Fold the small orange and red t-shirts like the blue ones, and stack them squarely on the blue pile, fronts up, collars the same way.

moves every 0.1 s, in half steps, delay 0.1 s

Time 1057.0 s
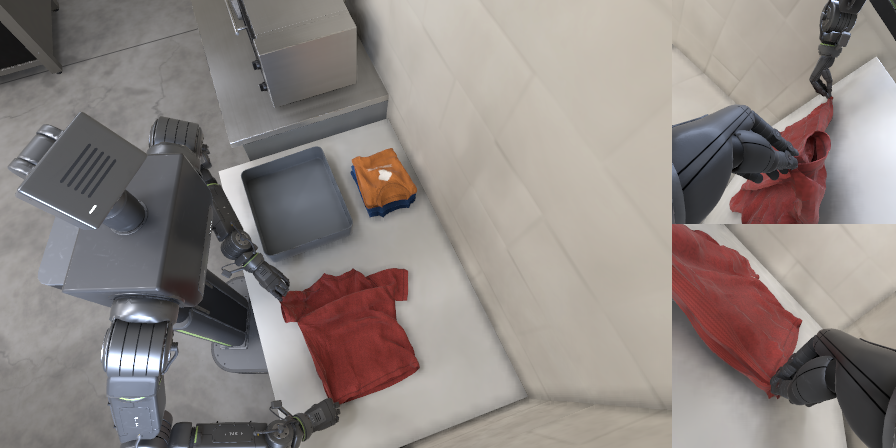C567 R483792235522597511586476544000t513537604i517542605m503541607r490538603l477540592e389723222 L446773309535588468435547560000t514462605i519455606m502461606r490462602l477460591e382727401

R509486504 L536478513
R513486505 L543476517e554504524
R515486506 L547478518501498502500e556502524
R515486508 L549480518501496502500e555502520
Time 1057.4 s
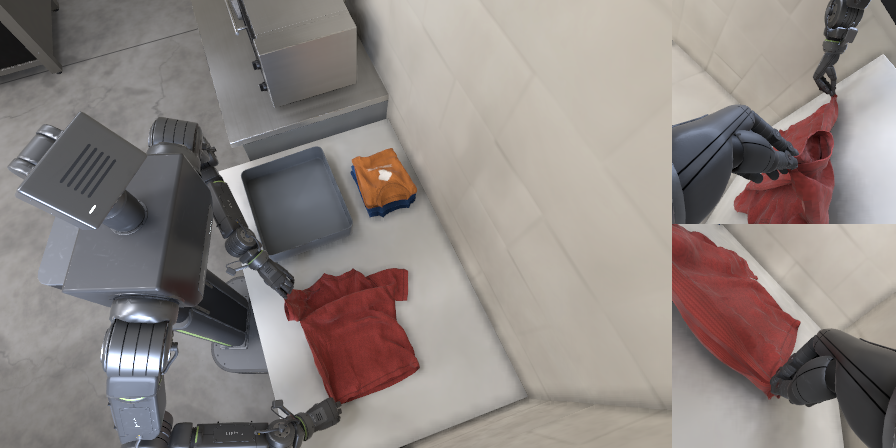C567 R484790236522597511586476544000t513537604i517542605m503541607r490538603l477540592e389723221 L451770311534589469434546560000t514462605i519455606m502461606r490462602l477460591e388727404

R517486508 L551484519503496503500
R517488508 L551490519503494503500
R519490507 L551494519503494503500
R521490507500500502500 L551498519503494503500
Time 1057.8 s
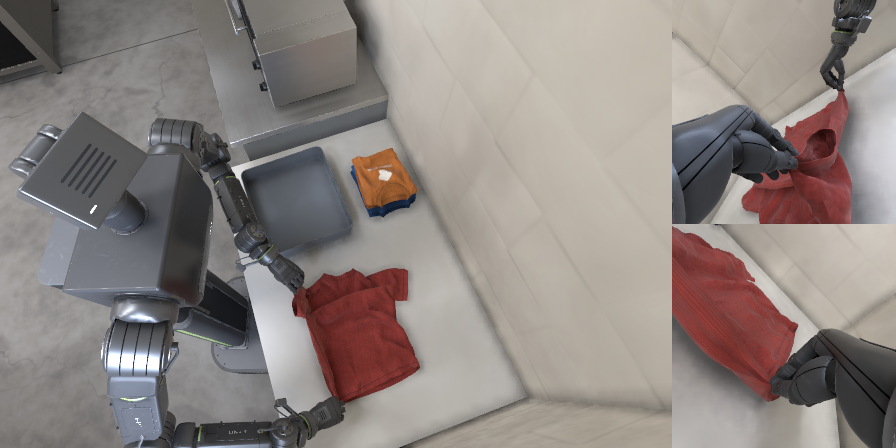C567 R487788237522597511586476544000t513537604i517542605m503541607r490538603l477540592e391724221 L459767314533590471432544559000t514462605i519455606m502461606r490462602l477460591e396728407

R522492510 L551500519503492503500
R522492510 L552504521503492505500
R524492510500500502500 L551506521505490505500
R524494510498500501500 L551508521505492505500
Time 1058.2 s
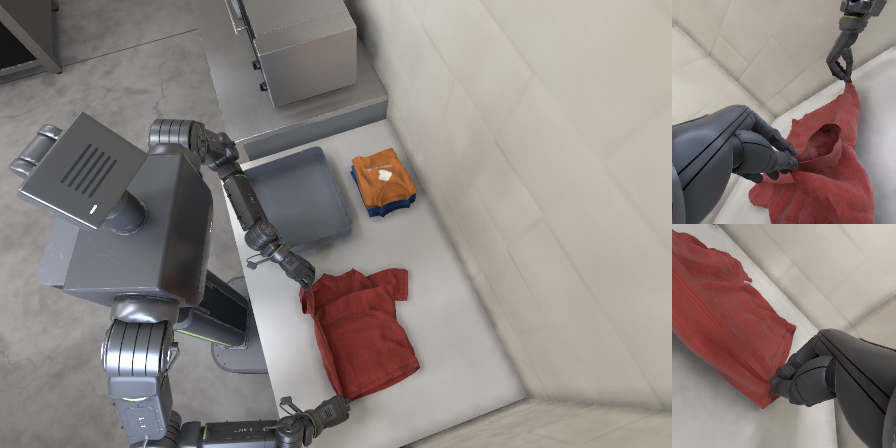C567 R491787238521597511587476544000t513537604i517542605m503541607r490538603l477540592e393724221 L467767316533591474429542557000t514462605i519455606m502461606r490462602l477460591e402728407

R526494511 L549510518505492505500
R526494511498500501500 L549510518503492505500
R526494511 L549512518503490505500
R524494510500500502500 L549512518503490505500
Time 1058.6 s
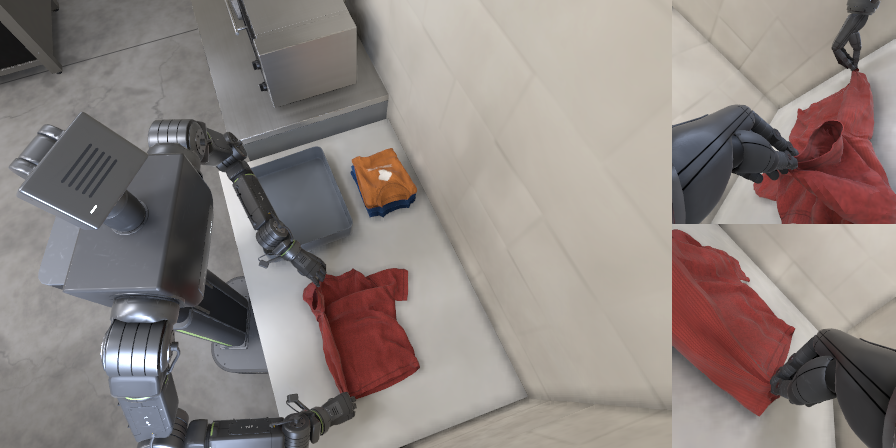C567 R495787239520597510587478544000t513537604i517542605m503541607r490538603l477540592e397726222 L475769319531592477426538555000t514462605i519455606m502461606r490462602l477460591e408728407

R524496510500500502500 L549514518505490505500
R524496510 L547514518505492505500
R524498510 L547516518505492505500
R524500510500500502500 L545520517503490505500
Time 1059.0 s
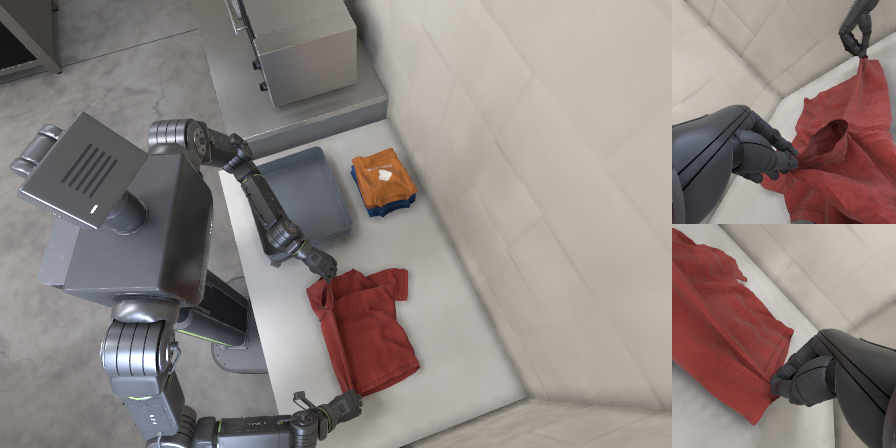C567 R499786241519598510587479545000t513537604i517542605m503541607r490538603l477540592e401727223 L483771322529594481422535552000t514462605i519455606m502461606r490462602l477460591e413729406

R522502510498500501500 L545522517503490505500e533502490
R522504510 L544526515503490505500
R520506509498500501500 L544528515503490505500
R520508509499500504500 L540532514505490505500
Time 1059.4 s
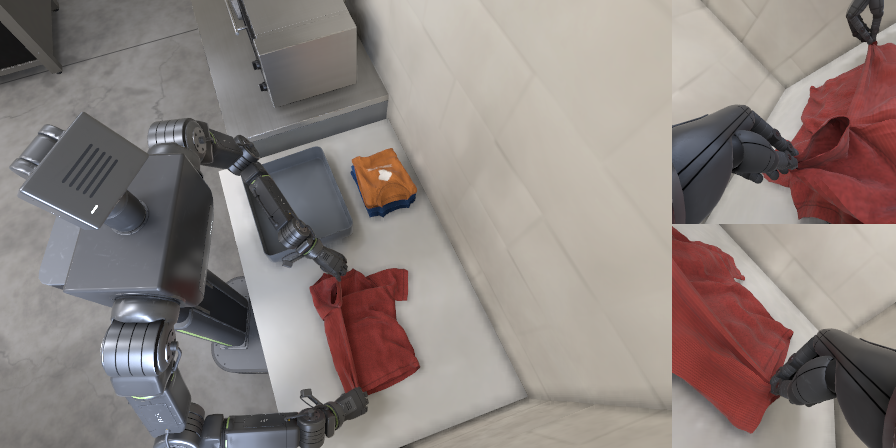C567 R503786242518598509587480545000t513537604i517542605m503541607r490538603l477540592e405728225 L490775325527595484418532548000t514462605i519455606m502462605r490462602l477460591e417729405

R520508509 L539532516505490505500
R520508509 L538532513503490505500
R520510509498500501500 L540532514503492505500
R520510509498500501500 L540532514502492507500
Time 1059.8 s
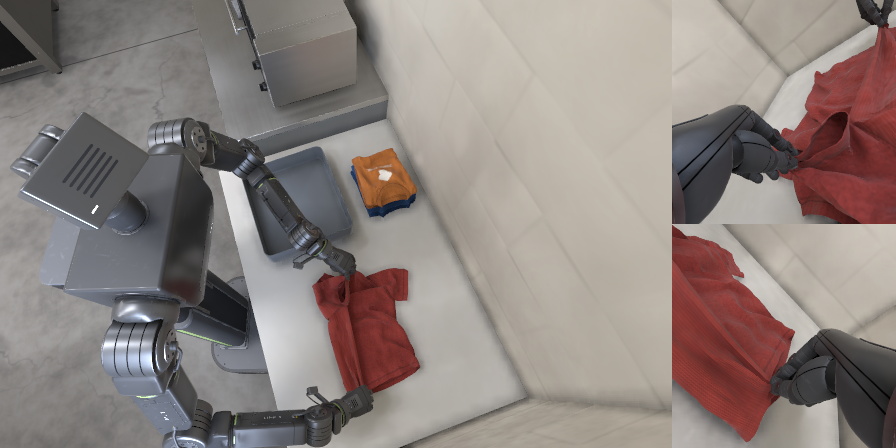C567 R507788244516598509587482545000t513537604i517542605m503541607r490538603l477540592e410730227 L498781327525596487415528544000t514462605i519455606m502462605r490462602l477460591e422730401

R520512509497500503500 L539532516504492507500
R522514510497500503500 L540534514504490507500
R522518510497500505500 L537534515504490507500
R519516507 L532528512
